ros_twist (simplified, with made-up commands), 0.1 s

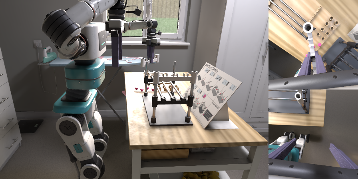R 260 -279 366, 0 0 -100, 0 -100 0, 128. L 431 319 230, 0 0 -100, 79 -61 0, 15. Base. Camera 358 -1094 553, -3 93 -36, 100 4 2

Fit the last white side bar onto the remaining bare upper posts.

right_twist: {linear: {x: 0.000, y: 0.000, z: 0.000}, angular: {x: 0.00, y: 0.00, z: 0.00}}
right_gripper: {position: 0.128}
left_twist: {linear: {x: 0.064, y: -0.131, z: 0.165}, angular: {x: 0.03, y: 0.00, z: -0.73}}
left_gripper: {position: 0.000}
cmd_vel: {linear: {x: 0.000, y: 0.000}, angular: {z: 0.00}}
